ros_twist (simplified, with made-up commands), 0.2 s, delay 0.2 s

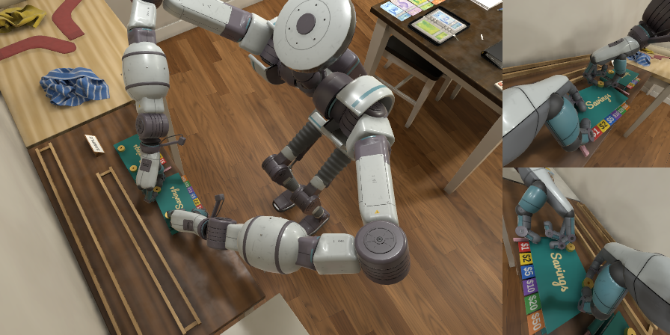R 714 -103 27, -2 0 -100, 83 56 -2, 9, tips 24 36 133, 26 75 135, 9 56 79. L 665 31 24, -35 -53 -77, -84 55 0, 8, tips 24 -38 133, 26 -79 136, 8 -55 92. Camera 874 633 1218, -34 -43 -83, -80 60 1

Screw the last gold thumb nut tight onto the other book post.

right_twist: {linear: {x: -0.002, y: -0.005, z: 0.000}, angular: {x: 0.02, y: 0.02, z: -1.60}}
right_gripper: {position: 0.000}
right_thumb: {thumb_x: 0.000, thumb_y: 0.000, thumb_z: 0.000}
right_index: {index_x: 0.000, index_y: 0.000, index_z: 0.000}
right_middle: {middle_x: 0.000, middle_y: 0.000, middle_z: 0.000}
left_twist: {linear: {x: 0.000, y: 0.001, z: 0.000}, angular: {x: 0.00, y: 0.00, z: 0.00}}
left_gripper: {position: 0.010}
left_thumb: {thumb_x: 0.000, thumb_y: 0.000, thumb_z: 0.000}
left_index: {index_x: 0.000, index_y: 0.000, index_z: 0.000}
left_middle: {middle_x: 0.000, middle_y: 0.000, middle_z: 0.000}
